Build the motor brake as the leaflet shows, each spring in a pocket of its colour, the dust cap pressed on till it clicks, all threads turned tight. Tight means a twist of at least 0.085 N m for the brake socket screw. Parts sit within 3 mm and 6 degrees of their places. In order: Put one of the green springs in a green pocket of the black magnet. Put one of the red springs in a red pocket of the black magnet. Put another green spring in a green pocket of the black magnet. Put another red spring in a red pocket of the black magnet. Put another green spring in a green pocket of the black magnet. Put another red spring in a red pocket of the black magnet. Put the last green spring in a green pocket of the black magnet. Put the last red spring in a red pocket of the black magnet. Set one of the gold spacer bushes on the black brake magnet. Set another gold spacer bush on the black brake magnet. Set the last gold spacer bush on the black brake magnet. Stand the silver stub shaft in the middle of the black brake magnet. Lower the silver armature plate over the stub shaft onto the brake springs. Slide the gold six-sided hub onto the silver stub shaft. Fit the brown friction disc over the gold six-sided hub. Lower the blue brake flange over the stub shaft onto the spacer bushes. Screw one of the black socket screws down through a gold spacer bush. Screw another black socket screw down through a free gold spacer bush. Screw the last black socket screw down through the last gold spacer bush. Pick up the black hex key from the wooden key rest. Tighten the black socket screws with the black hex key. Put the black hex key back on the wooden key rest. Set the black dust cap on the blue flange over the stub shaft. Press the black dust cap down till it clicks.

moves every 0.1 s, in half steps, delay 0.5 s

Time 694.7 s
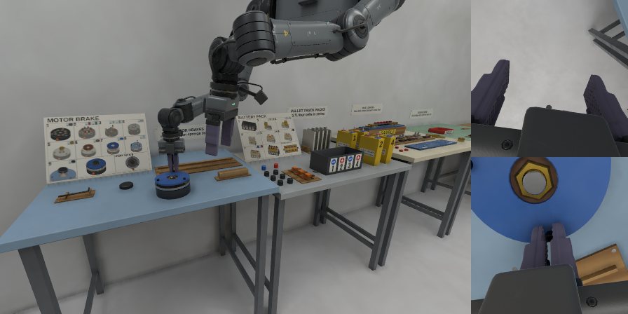C518 R436585458499600500401499513009e502506516 L490541384489599505532499595082e569471406

R500500498498612500500
R500500498498612500500
R500500498498610500500
R500500498498610500500
R500500498498612500500
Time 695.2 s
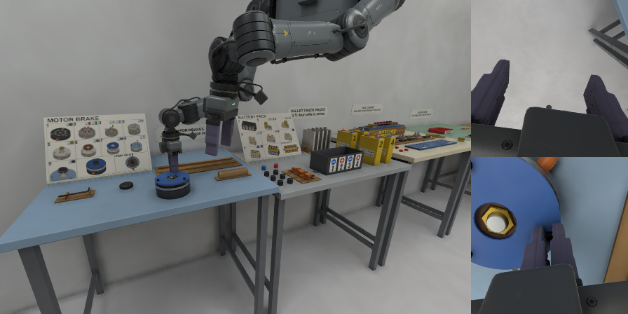C518 R436585459500600500463500593009e507506509 L490541384488599505532499595082e569471406

R500500498498612500500
R500498498498612500500
R500498498498612500500
R498498498498612500500
R498498498498612500500
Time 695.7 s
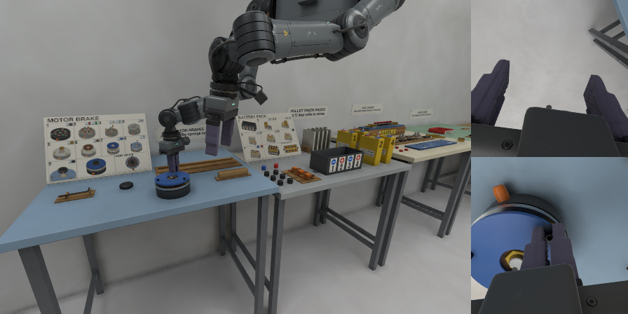C518 R436585459499600500563501578009e508502498 L490541384488599505532499595082e569471406

R498498498498610500500
R498498498498610500500
R498498498500612500500e491476471
R498498498500612500500
R498498498498612500500
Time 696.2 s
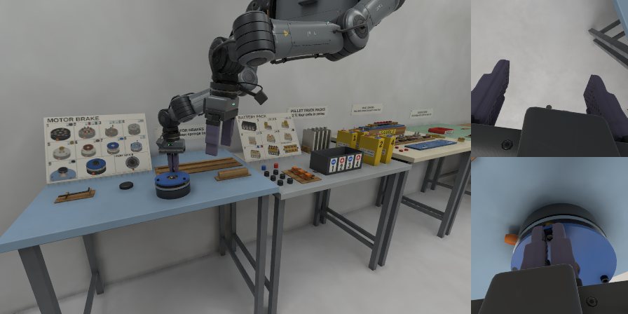C518 R436585459499600500598501482009e507495485 L490541384488599505532499595082e569471406

R498498498498612500500
R498498500500610500500
R498498500500602500510
R500498498500564500508
R500498498500522500500
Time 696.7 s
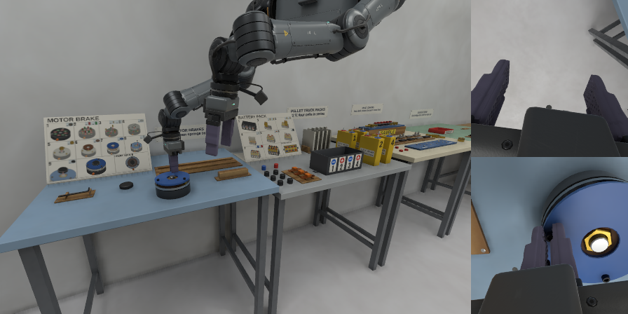C518 R437585459500600500532500405008e505488476 L490541384488599505532499595082e569471406

hold
hold
hold
hold
hold
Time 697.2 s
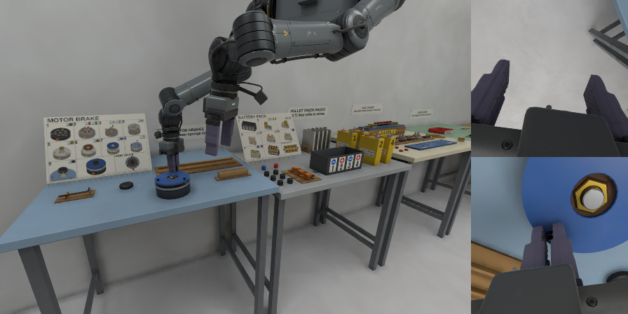C518 R437585459500600500453500412009e502483472 L490541384488599505532499595082e569472406

Re505510509
Re510520517
Re512524522
R500500500e511524524
Re511524524
Re511524525
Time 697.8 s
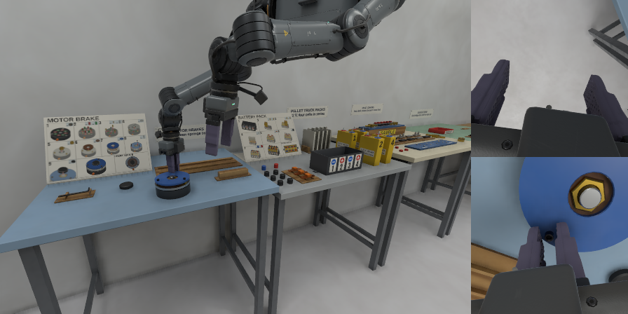C518 R436585458500600500453500412017e503484472 L490540384488599505532499595082e569471406

Re509522525
Re509520525
R500484500498496500500
R500466502500488500500
R500458498500470500500
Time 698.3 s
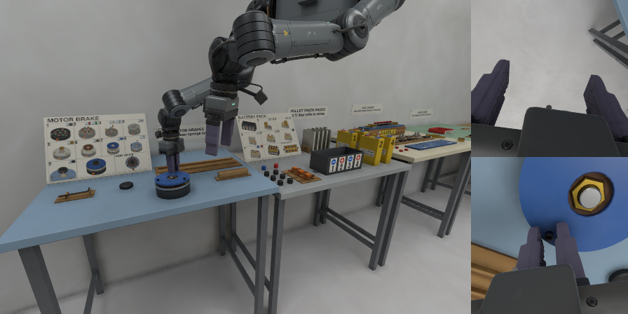C518 R436585458500600500453500412017e505490479 L490541384489599505532499595082e569471406

R500460500500452500500
R500464502500444500500
R500468500500440500500
R500470498500440500500e492516531
R498472502500440500500e486526553
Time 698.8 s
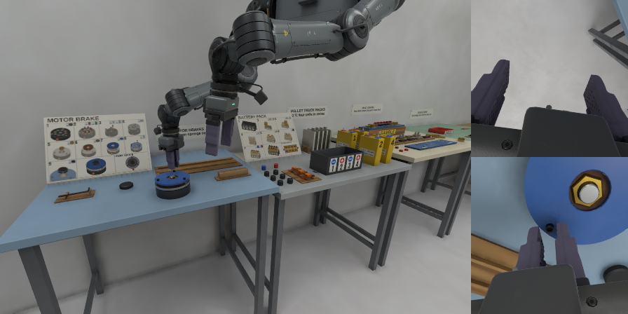C518 R437579458500600500464500407017e508494482 L490540384488599505532499595082e569471406

R498472502500440500500e480530568
R500474500500440500500e477528576
R502474500500442500500e481524572
R502474502500442498500e483516558
R502478500500452498500
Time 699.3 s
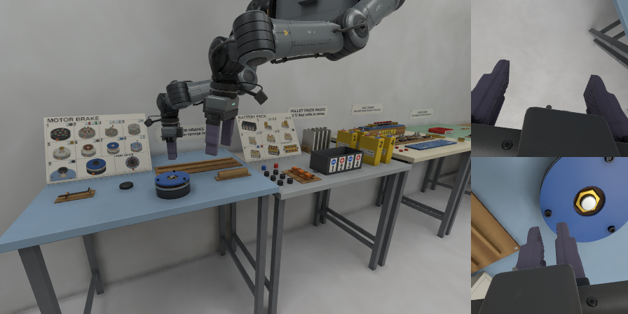C518 R436570458499600499519500402017e506498491 L490540384488599505532499595082e569471405

R500484498500468500500
R500492500500482500500
hold
hold
R500500498
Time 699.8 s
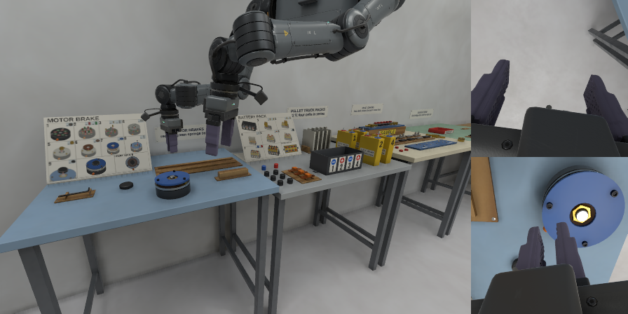C518 R437563459500600500567500426017e501504508 L490541384488599505532499595082e569471406

hold
B500500506
B500500518
B500500532
B500500546
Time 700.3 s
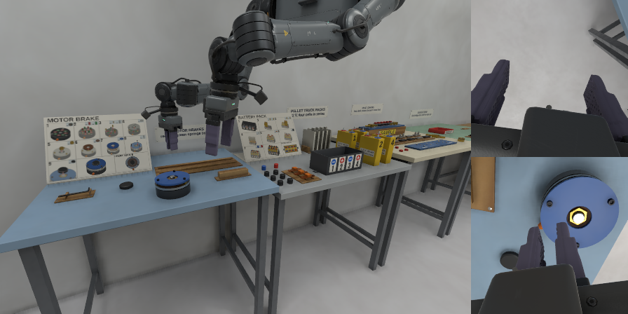C518 R437562459500600500573500432017e500504509 L490541384488599505532499595082e569471406

B500500557
B500500565
B500500569
B500500570
B500500568
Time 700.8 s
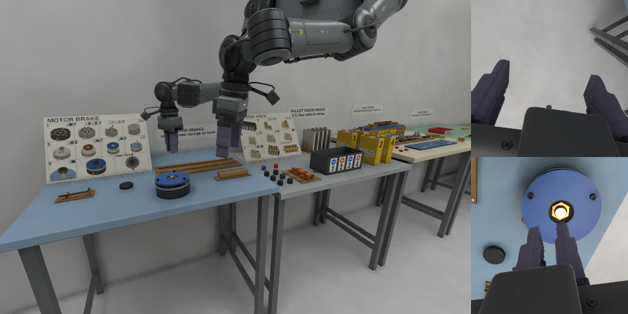C518 R441562446500600500579500439017e500504502 L501541376488599504523499597082e577471405

B500500563
R500500500498500500500 B500500554
B500500543
B500500531
B500500517
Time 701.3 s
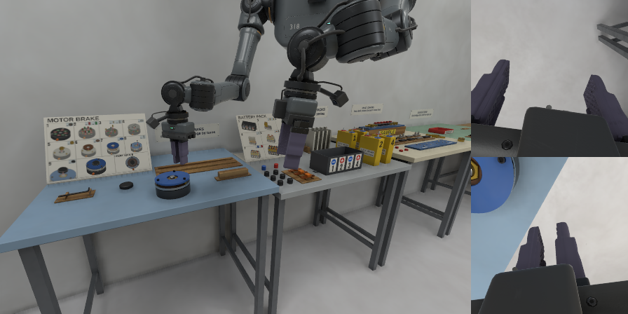C518 R460562411500600500592500461017e502504480 L536540359487599501497499600082e602471407

hold
hold
hold
hold
hold
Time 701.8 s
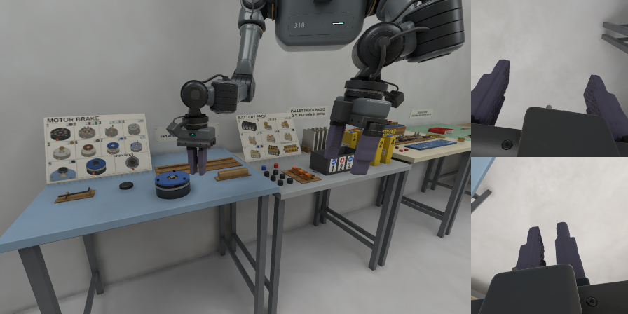C518 R475562394500600499597500475017e506504469 L557541354487599499482499598082e616471411

R477494507500488502511
R450486516497472506500
R424478525497458508500
R410474529497450510500
R402470531499446510500
R404472531499446510500
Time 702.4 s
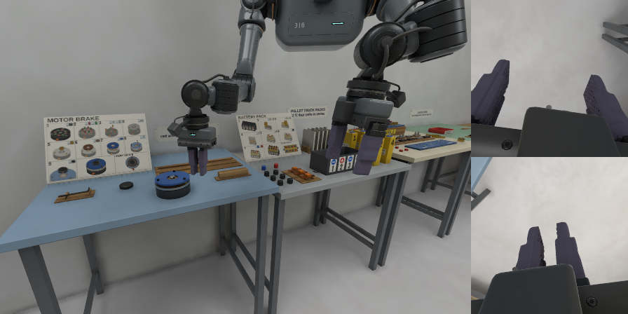C518 R474561394500600499597500477017e505504470 L557541354488599499483499598082e615471411

R404470531499446512500
R404472531500446514500
R404472531502446514500
R404470531503446512500
R402470531504448515500
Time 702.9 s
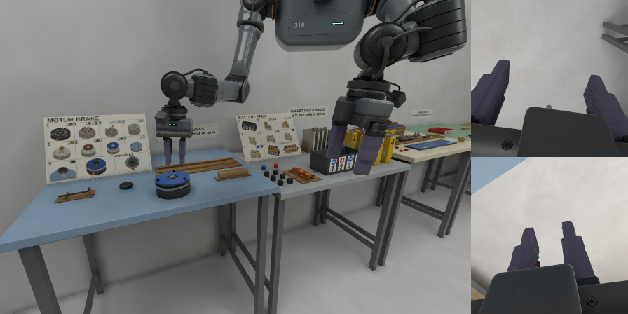C518 R451555401493600495598508520028e498505477 L557541354487599499482499598082e615471411

R402472531504448515500
R404472531504446515500
R404470531506446517500
R404470531508448517500
R404470531508448517500
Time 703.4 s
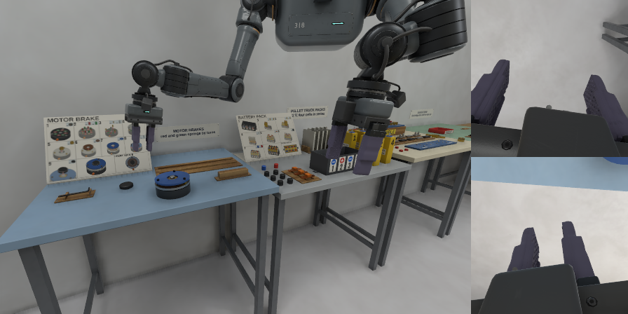C518 R423546410484598490573518566028e492503478 L557541354487599499482499598082e615471411

R404470531508448517500
R404470531510448517500
R402470531512450518500
R402470531512450520500
R404470531512450520500
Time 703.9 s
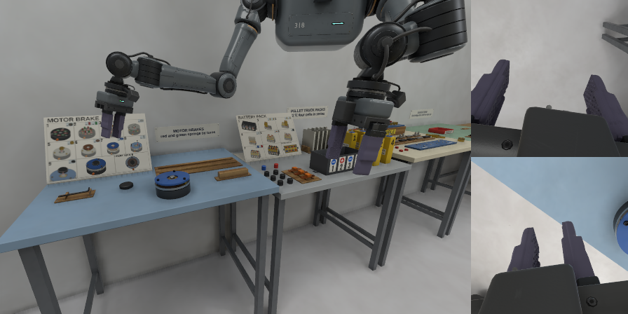C518 R396539418476596486527521594028e482499476 L557541354487599499482499598082e616471411

R410472531512452518500
R426476525510462515500
R450482516507474511500
R477492507503486506500
hold
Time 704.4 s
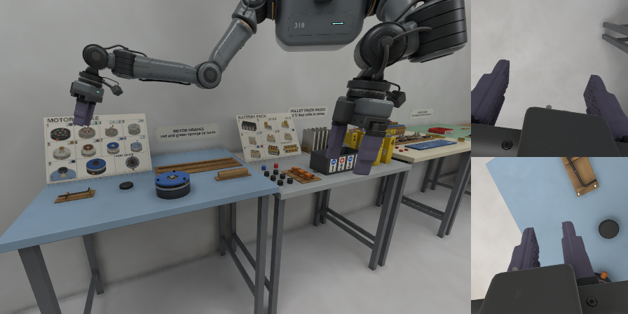C518 R369530427468593482475511596028e466488476 L557541354487599499483499598082e616471411

hold
R500502500
hold
hold
R500504500 L500504500
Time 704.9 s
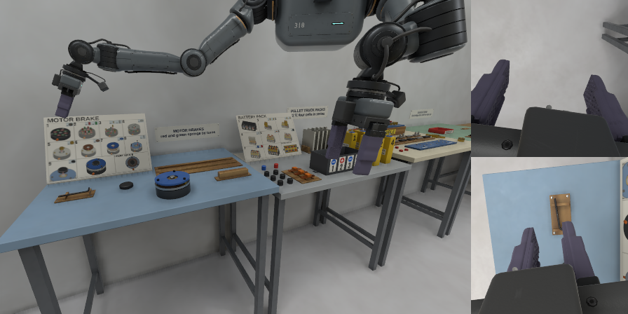C518 R354525432463591479450500587028e457481478 L557541354487599499482499598082e615471411

R500512500e498512504 L500514500e500514500
R500522500e498524504 L500524500e500526500
R502532502e498534500 L500532502e500534500
R500538500e500536500 L500538500e500538500
R500548500e500538500 L500546500e502542500
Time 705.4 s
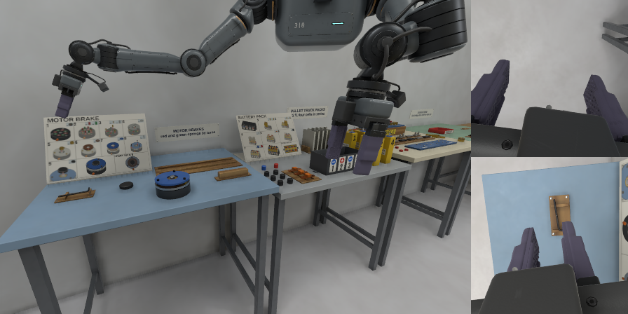C518 R354526432463590479450500587028e457481478 L557541354487599499483499598082e615471411

R500548500e500538500 L500548500e502540500
R500542500e500538500 L500542498e500538500
R500538500e500538500 L500538498e500538500
R500538500e500538500 L500538500e500538500
R500536500e500538500 L500536502e500538500
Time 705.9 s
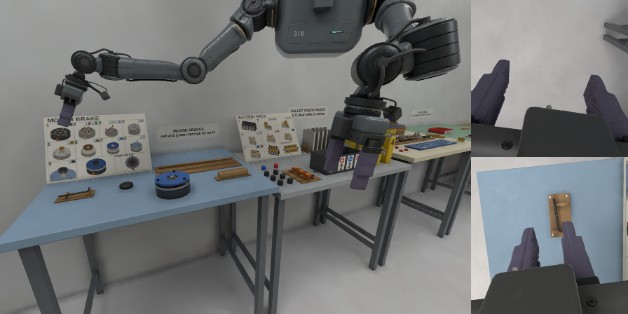C518 R354536432463591479450500587028e457490479 L557551354487599499483499598082e616481412

R500538500e500538500 L500538500e500540500
R500538500e500538500 L500538500e500540500
R500536500e500538500 L500536500e500538500
R500538500e500538500 L500538500e500538500
R500538498e500538500 L500538500e500538500
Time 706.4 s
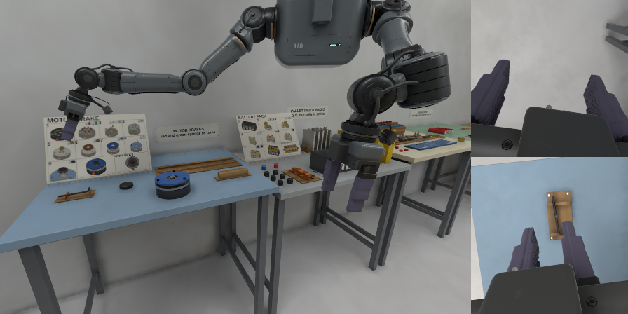C518 R354547432463591479450500587028e457500479 L557562354488599499482499598082e616492412

R500538500e500538500 L502538500e500538498
R500536500e500538500 L500536498e500538498
R500538500e500538500 L500538500e500540500
R500538500e500538500 L500538500e500538500
R500538500e500538500 L500540500e500538500
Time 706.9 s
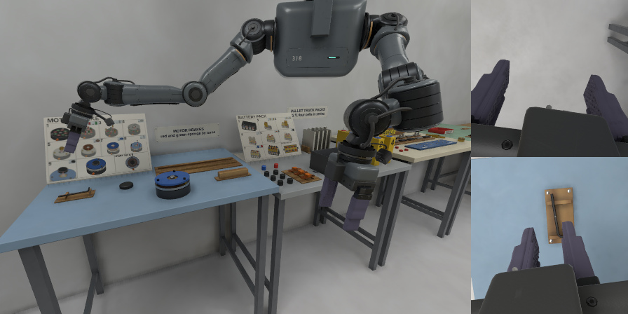C518 R354558432463591479450500587028e457511479 L557573354488599499483499598082e616502412

R500538500e500538500 L500538500e500538500
R500538500e500538500 L500538500e500540500
R500538500e500538500 L500538500e500538500
R500538500e500538500 L500538500e500538500
R500538500e500538500 L500536500e500538500
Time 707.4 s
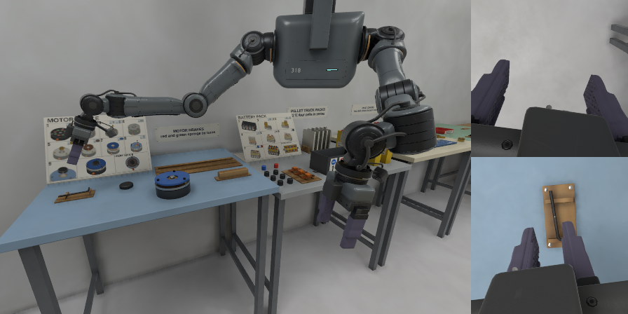C518 R354569432463591479450500587028e457522479 L557584354488599499482499598082e616513412

R500536500e500538500 L500536500e500538500
R500538500e500538500 L500538500e500538500
R500536500e500538498 L500536500e500538498
R500528500e500538498 L500528500e498536498
R500516500e500528498 L500516500e498526498
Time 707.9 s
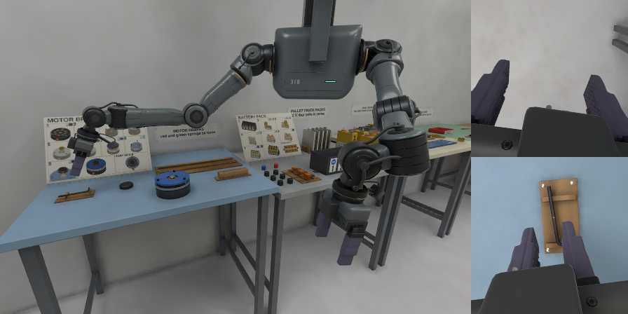C518 R354579432463590479450500587028e457533479 L557594354488599499482499598082e616524412

R500508500e500512500 L498508500e498512498
hold
L500502500
hold
hold
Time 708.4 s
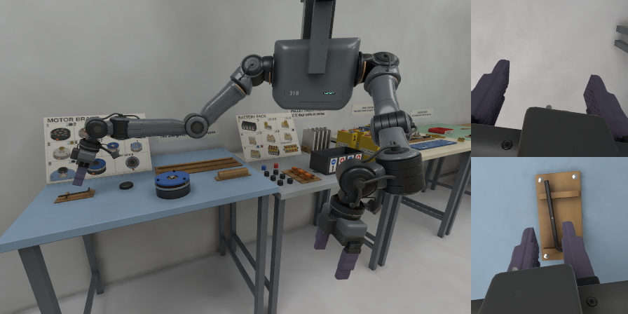C518 R354588432463591479450500587028e457543479 L557603354488599499482499598082e615533411

R485514492
R470526484
R464528484500502500500
R467530486
R479530491
R490524499
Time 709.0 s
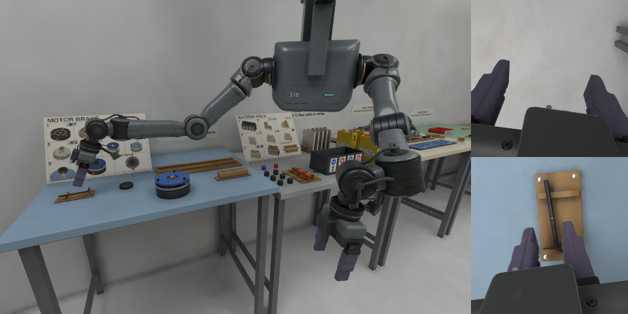C518 R353589431463591479450500587028e456541478 L557603354488599499482499598082e615534411

R498514500
R500506500
hold
R500498500500500500472
R500500500
